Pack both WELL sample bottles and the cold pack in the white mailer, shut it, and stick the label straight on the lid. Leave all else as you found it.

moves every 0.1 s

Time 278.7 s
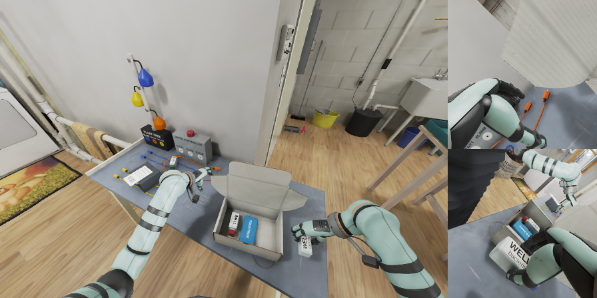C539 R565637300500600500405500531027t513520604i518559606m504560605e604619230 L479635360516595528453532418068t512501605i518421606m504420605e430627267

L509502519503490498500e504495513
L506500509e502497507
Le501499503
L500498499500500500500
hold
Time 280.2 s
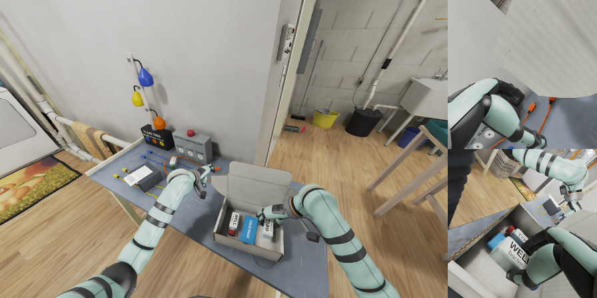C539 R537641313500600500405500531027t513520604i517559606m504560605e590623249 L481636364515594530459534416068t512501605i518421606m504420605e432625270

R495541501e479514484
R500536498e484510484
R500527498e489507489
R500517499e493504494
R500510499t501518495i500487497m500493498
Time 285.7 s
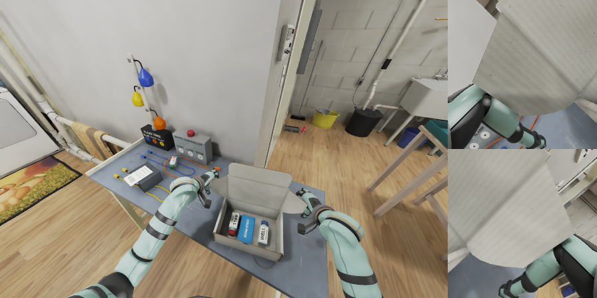C539 R572636330503594534509466593068t512499605i517579606m503579605e578631227 L486636354516594530459534416067t512501604i518421606m504420605e431627265

R486499486500503499500t502500500e489503490 L505498480501497501500e500505488
R484498486500505499500e488503491 L506498480501495501500e498504490
R483499487500506499500e491502493 L508499480500494501500e500503491
R482499489500507499500e492502495 L510499481500494501500e503503492
R480499492499507499500e491502500 L513499482500493500500t501500501e506503494
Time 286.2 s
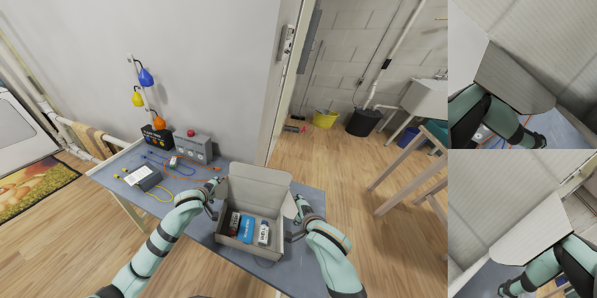C539 R564636324507594534518465592068t513499605i517579606m503579605e574632222 L491636344513594532466535412068t513501604i518421606m504420605e430629260

R480499494499506500500t501499500e490502503 L515499484500493500500e508502497
R484499496500505500500e492501503 L513499488500495501500t501500501e508501499
R489499498500504500500e496500503 L508498493500497501500e505500501
R501498500500500499500 L499498501500500500500e496498505
R515498502500497499500t500500499 L489498509500503500500e486495510
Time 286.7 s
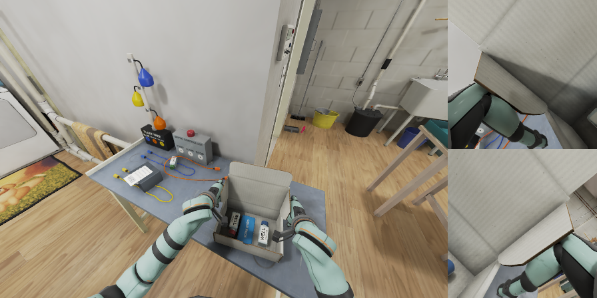C539 R560636323508594533522466591069t514498605i517579606m503579605e572633223 L494636342511594533471535411068t514501605i518421606m504420605e432630260

R527498506500494500500t499500500 L480498518499505500500
R533496509500492501500 L476496525499507500500t499500500
R528488510501491504500t499500500 L482489524498509496500
R519480510501491509500 L490480518496510492500
R508476508501491512500 L497476510495510489500
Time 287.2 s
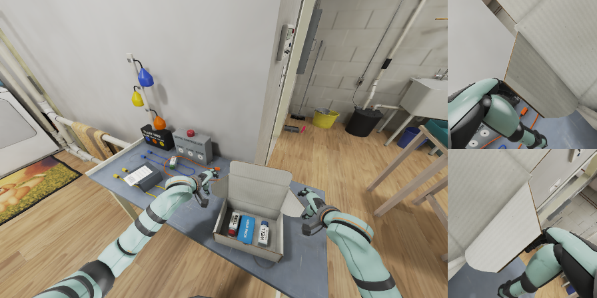C539 R572630328494594534511467594068t513499604i517579606m503579605e590627226 L486630353523594526460533415068t513501605i518421606m504420605e418622270

R499475505501490514500 L503475504494510487500
R496475504502490515500 L506475502493510486500
R496476505502490516500 L506476502492509486500
R496477505501490516500 L506476502493509487500
R496478505501491514500 L506477502493510487500
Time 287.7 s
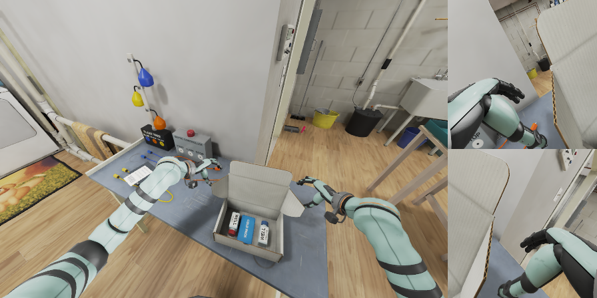C539 R569617331462587532502466594068t513499604i517579606m503579605e602620231 L490617354549587507453533419068t513501605i518421606m504420605e412614279

R496481504501493512500 L505481502494508489500
R497486502501495509500 L503486501496505492500
R498492500501497505500 L501491499498503495500
R499496499 L500496499
hold
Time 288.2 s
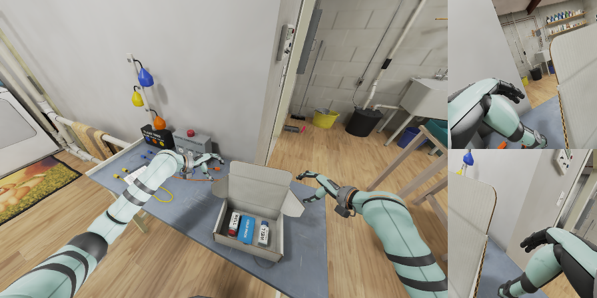C539 R568612332450581530500465594068t513499604i517579606m503579605e605618233 L491612354558581498450534420068t513501605i518421606m504420605e411611283

hold
R497498496500499501500 L500499495500501499500
R495498492500499502500 L501498490499502498500
R492498487500498504500 L503498485498503496500
R488498485500497506500 L505498482496505495500
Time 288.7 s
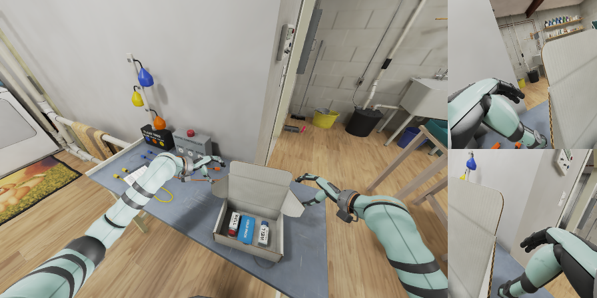C539 R565612328446579529499465594068t513499604i517579606m503579605e605618231 L493612350562578494449534421068t513501605i518421606m504420605e411612281

R485498487500495508500 L507498482496506494500
R483500491499494509500 L509500483495506493500
R481500494499494508500 L512500484495505494500
R479500495500495506500 L514499485497505495500t501500499
R479499497500497504500t501501501 L516499487498504496500
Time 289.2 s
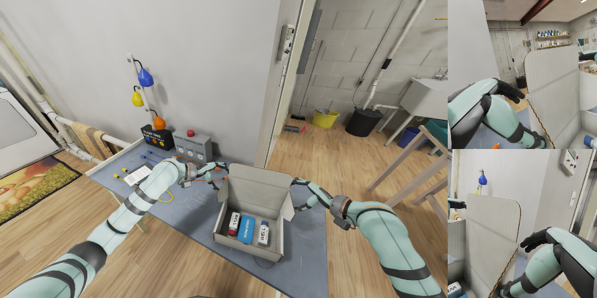C539 R555612324433571522495466594069t511498604i517579606m503579605e603620228 L499612341568571482445534424069t511502604i518421606m504420605e412614279

R481499499500498502500t502501501 L516499489
R484499500 L513499491
R488499500 L509499494t503498501
Rt503501500 L505499497
Lt504498501
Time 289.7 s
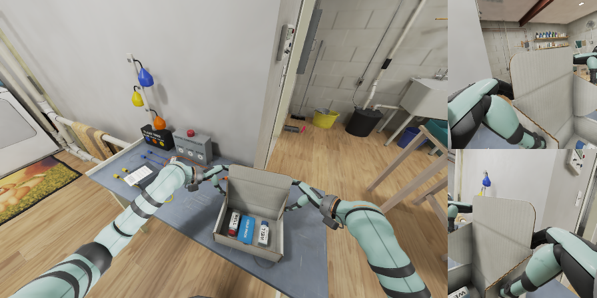C539 R549612325432570521494466594068t511499605i517579606m503579605e600622231 L505612338569570481444534424069t511502604i518421606m504420605e415615279

Rt504501500
hold
R499499499 L499499498t504498500
R497501496t504501500 L499501495
R496504491e493505492 L498504491
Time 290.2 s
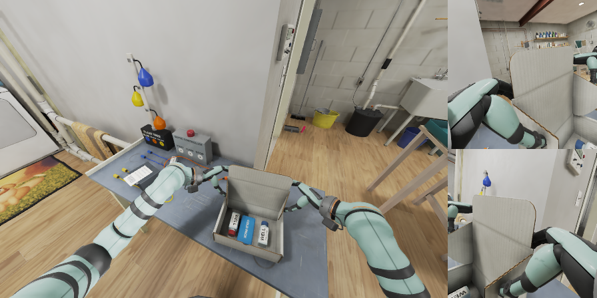C539 R548613324432570521494466594068t513499604i517579606m503579605e600622230 L504613337569570481444534424067t513500604i518421606m504420605e414616278

R495508486 L496508486
R494511483 L495511482
R493515482 L495515481e498511480
R494519483t502499500 L496519482t502500501
R494522484500499500500 L496521484500501500500
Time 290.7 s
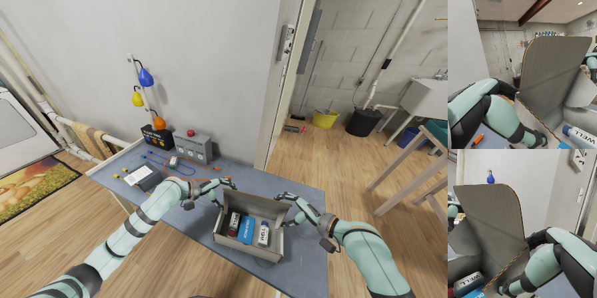C539 R546622315432570521494466594067t515500604i517579606m503579605e595625219 L502622328569570481444534425067t515500605i518421606m504420605e412621268

R495523486500498500500 L496523485500502500500t500500501
R496524488500496500500t500499500e495500485 L497525487500504500500
R496524489499493500500t499499500e500498491 L497524489499507501500t499500500
R499518488495491499500 L495518490496510504500
R502512486491490498500 L492512490493511506500t499501499
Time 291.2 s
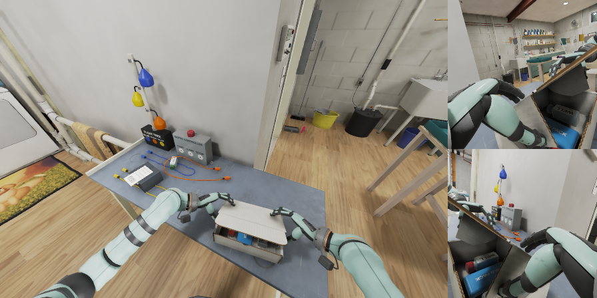C539 R544634308431572509482471594068t513499604i517579606m504580605e596624213 L499634322563571469434529431067t513500605i518421606m504420605e410622264

R502506487491491498500t500499501 L491505491494509506500
R502502491493493499500 L493502493495506505500t501499500i500501500m499503500
R502496498t501501500 L496496498497503503500t502494501i500504500m499506500
R504489503i500499500m499499501 L498489505
R511484505501500500500t500507499i500493499m499501500 L493484511501500499500
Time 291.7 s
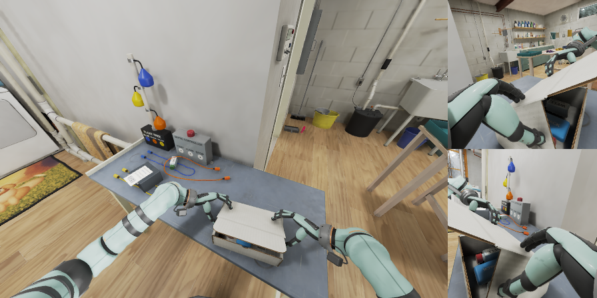C539 R546633306431573498474478594068t513499605i517579606m504582606e604620217 L496633321556573461427522435062t513496605i518424606m504420605e407617270

R520481504504500501500t499511500i500490500m500501500 L485482514502500497500t500496500i500503500m499506500
R527482499506500502500t499505500i500499500m500499500e509493492 L477483514504500495500
R530486495507500502500t500505500i500498500m500495500 L472486513506500494500t500495500i500504500m500504500
R525490495507500502500t500506500i500496500m500493500 L476489510505500495500t500494500i500505500m500504500
R518492496505500501500t500507500i500494500m500494500 L483492506503500496500t500493499i500506500m500504500e497500496
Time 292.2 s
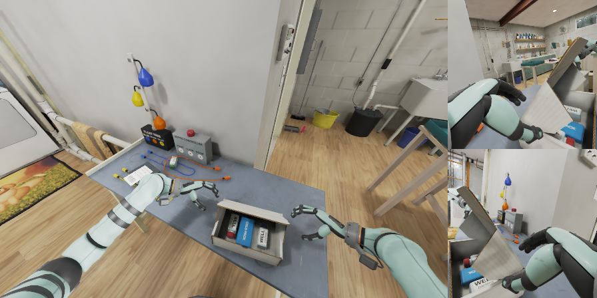C539 R561625306429570506475467591051t513510605i517571605m503577605e608615213 L485625329563570466429533438049t513490605i518429606m503427605e402614270

R510495498t500500499i500499500m500499500 L491496503t500492499i500506500m500505500e500501497
R503498499501500500500t500499500i500498500m500495500 L497498501t500501500i500502500e501501499
Rt500499500m500495500 Lt500495499i500505499m500503500
Rm500495500 Lt500503500i500499500
R499498500499500501500m500498500 L500497498
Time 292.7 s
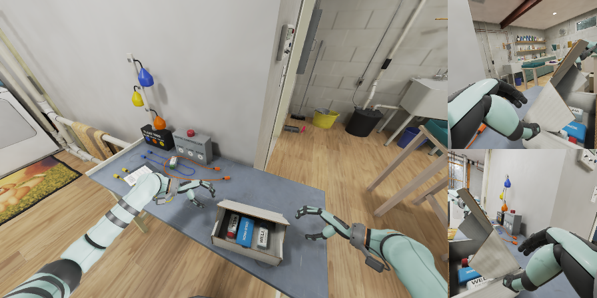C539 R562625306429570507475466591046t513511604i517568605m503571605e609615211 L483625329563570467430534438040t513486604i518434605m503432605e402615269

R499499503496502502500t500510499i500494499m500497499 L499493495499500498500
R500500507493504502500t500501500i500499500m500498500 L498488491497500495500
R500500512489505504500t500498500i500501500m500498500 L496483486495500492500
R500501516486506505500 L496478482493500489500
R501501517485507505500 L496476481492500488500
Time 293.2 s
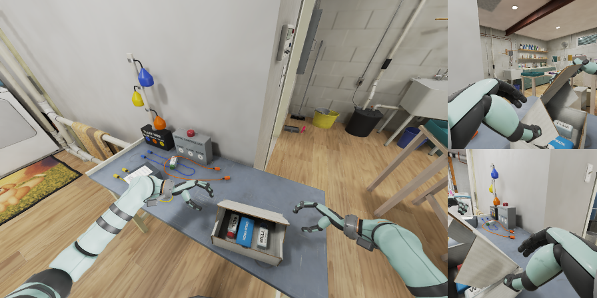C539 R562625312424565499485483597044t513512604i517567605m503568605e612613218 L482616322572557461435538434044t513488605i518432606m503432605e399615264

R501501517484508505500 L495476481492500488500
R500502517484508506500 L495476481493500488500
R500502517485508506500e503496521 L496477481493501488500
R499502516485508505500e502496521 L497476481492501488500
R498502516484508505500e503494521 L497476481492500488500
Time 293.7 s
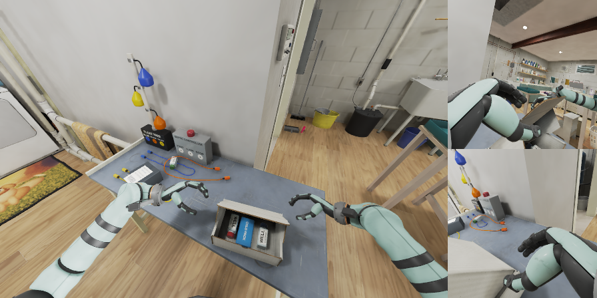C539 R562627322417555492500513599044t513511604i517567605m503568605e615609229 L480602312583534455444542429044t513488605i518432606m503432605e397616256

R496502515484508505500e502494521 L498477480493500488500
R493503514485507505500 L501477479493501489500
R489504512485507506500 L510479478493501490500
R485505511484508506500 L520483479494500491500
R480506510484508505500 L528491482497500494500
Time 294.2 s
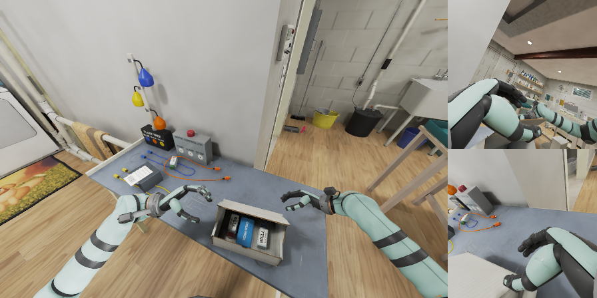C539 R556630329410542490510543589044t513511604i517567605m503568605e615607241 L486592301587513452452543424044t513488605i518432606m503432605e399620248

R476507509485507505500 L534497486500500497500
R474507508485507505500 L536500488
R473507507485508506500 L537500489501500499500
R474508507485508506500 L537501489e524511507
R473508507484507506500 L536502488e525510506
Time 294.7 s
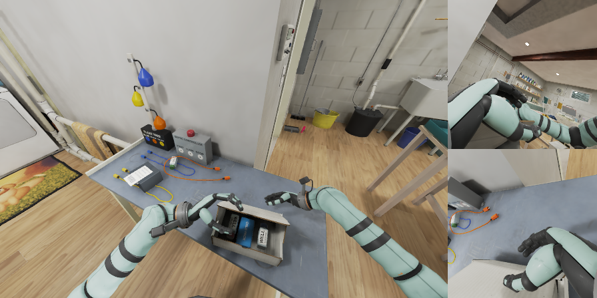C539 R542634334405530491515567573044t513511604i517567605m503568605e609608251 L505592295587510452453544424044t513488605i518432606m503432605e410626250

R473507507484507505500 L536502488501500501500e525508506
R474507506485507505500 L537501489
R476508502488506504500 L537501489501500500500
R479507498492504503500 L534503490
R485504495496502501500 L521505495
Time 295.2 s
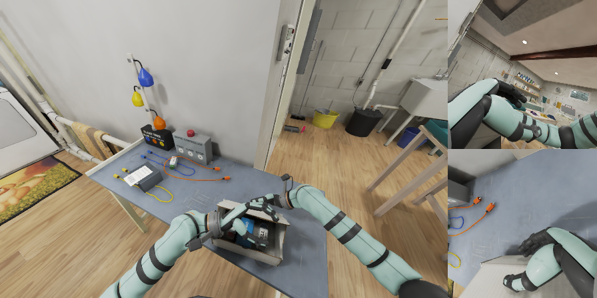C539 R528639336402520496515585551044t513511604i517567605m503568605e602611259 L526594289587511452452545425044t513488605i518432606m503432605e424630252

R492502494499501500500 L507508500501500500500
R496501496 L499513499502500500500
L497517494504500500500
L497519491507499498500
L497519490509500497500
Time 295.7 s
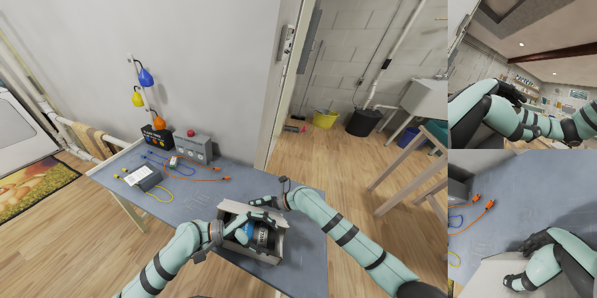C539 R526640335402520496515585551044t513511604i517567605m503568605e601611259 L526601288587513453454551427044t513488605i518432606m503432605e426632246

L497520490511500497500
L497521492512500496500
R500499500m499498500 L498522496510501496500
L499523499507502497500e502501497
Rm498495500 L500524502504502498500e500500502
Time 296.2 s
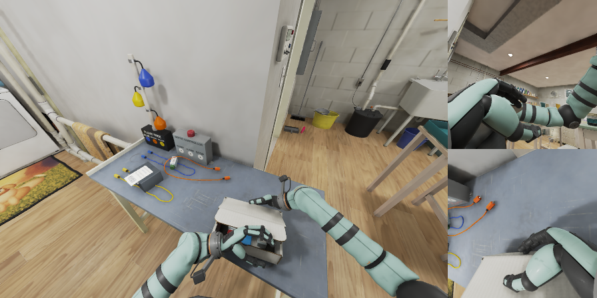C538 R527639336402520497516584552047t513511604i517567605m506573606e601611260 L525614284589519458457569441044t513488605i518432606m503432605e428633238

Rm498493499 L500525504502502498500e501500505
Rm496491499 L501523508502503497500e503500510
L502521510502503497500e507501513
Rm498494499 L503519511503502498500
L503517510503501499500
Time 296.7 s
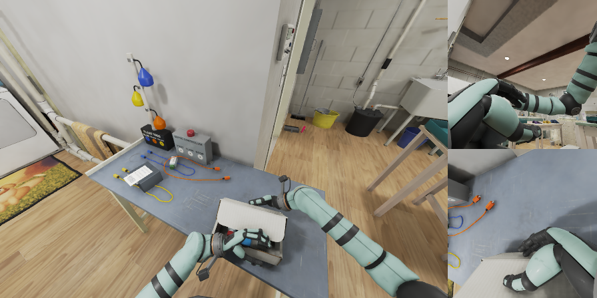C539 R526640335402520497515585551045t513511604i517567605m503568605e601611258 L526626288589519458459574446044t513488605i518432606m503432605e431633240

L502513508502501499500
Rm499494499 L501509505502501499500
L500498498499501500500
L497485492496500501500
L495473488494499503500
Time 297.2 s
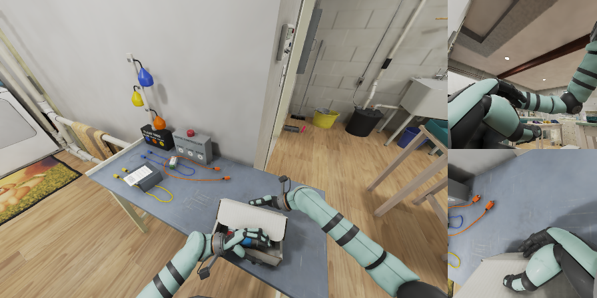C539 R526640335402520496515585551044t513511604i517567605m503567605e601611258 L526625287589519458459573445044t513488605i518432606m503432605e432633240

L494465489492496504500
L494463498493490504500
L495464508496486505500
Rm500498500 L496465513497484506500
L496464514498483506500e495498506
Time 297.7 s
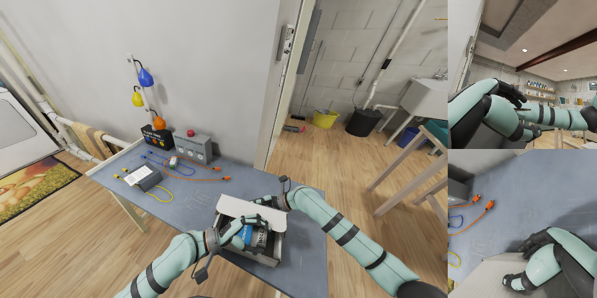C539 R526640335402520496515585551042t514511604i517567605m502563605e601611259 L524606291594526477466562430044t513488605i518432606m503433605e420631242

Rm501503500 L496466514499483506500e525507483
Rt499500500m501504500 L496473516498483508500e539509478
L495485518497485511500e530505492
Rt498500500 L494496520497487514500e517501507
L492503521498489515500e507500517
